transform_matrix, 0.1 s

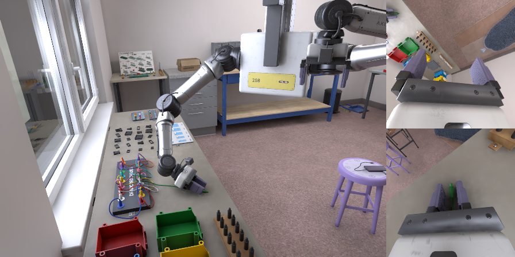R 476 -163 22, -14 88 -45, 99 16 0, 26. L 429 221 482, 0 0 -100, 0 100 0, 94. Base. Camera 1225 250 634, -80 -47 -37, -49 87 -4
right matrix: -0.071 0.987 -0.142 0.476 0.447 0.159 0.880 -0.163 0.892 -0.001 -0.452 0.022; gripper: 0.026
left matrix: -1.000 0.000 0.000 0.429 0.000 1.000 0.000 0.221 0.000 0.000 -1.000 0.482; gripper: 0.094
base: 0.000 0.000 0.000

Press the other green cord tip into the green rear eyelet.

right matrix: -0.071 0.988 -0.139 0.476 0.452 0.157 0.878 -0.163 0.889 -0.001 -0.458 0.020; gripper: 0.000
left matrix: -1.000 -0.001 0.000 0.429 -0.001 1.000 -0.001 0.221 0.000 -0.001 -1.000 0.482
